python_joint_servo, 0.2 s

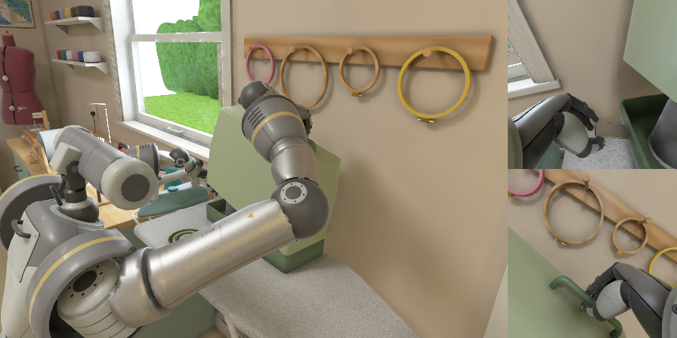R joints 147 33 -78 93 -121 79 -109, 766 -76 1255, 45 18 -88, 89 -14 43, 5, tips 14 28 105, 18 45 106, 4 46 105, -10 46 103, -23 43 92. L joints 121 64 -91 86 -98 42 -129, 800 329 944, 16 -44 -88, -96 -27 -4, 21, tips 12 -22 104, 19 -60 107, 4 -52 104, -10 -49 102, -23 -51 92. Torso joints 129. Camera 81 -680 1478, 63 70 -34, 75 -66 1
right.servo_j([2.565, 0.577, -1.354, 1.624, -2.107, 1.384, -1.902])
right.gripper.move(0.005)
right.move_thumb(0.014, 0.028, 0.105)
right.move_index(0.018, 0.045, 0.106)
right.move_middle(0.004, 0.046, 0.105)
right.move_ring(-0.010, 0.046, 0.103)
right.move_little(-0.023, 0.043, 0.092)
left.servo_j([2.120, 1.109, -1.590, 1.500, -1.716, 0.734, -2.249])
left.gripper.move(0.021)
left.move_thumb(0.012, -0.022, 0.104)
left.move_index(0.019, -0.060, 0.107)
left.move_middle(0.004, -0.052, 0.104)
left.move_ring(-0.010, -0.049, 0.102)
left.move_little(-0.023, -0.051, 0.092)
torso.move(0.129)

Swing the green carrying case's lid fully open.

right.servo_j([2.514, 0.738, -1.279, 1.679, -2.050, 1.307, -1.877])
right.gripper.move(0.000)
right.move_thumb(0.015, 0.046, 0.098)
right.move_index(0.017, 0.034, 0.102)
right.move_middle(0.003, 0.041, 0.103)
right.move_ring(-0.010, 0.042, 0.101)
right.move_little(-0.024, 0.040, 0.091)
left.servo_j([2.162, 1.126, -1.563, 1.513, -1.699, 0.795, -2.267])
left.gripper.move(0.034)
left.move_thumb(0.012, -0.014, 0.104)
left.move_index(0.019, -0.066, 0.106)
left.move_middle(0.004, -0.062, 0.104)
left.move_ring(-0.010, -0.058, 0.102)
left.move_little(-0.023, -0.060, 0.092)
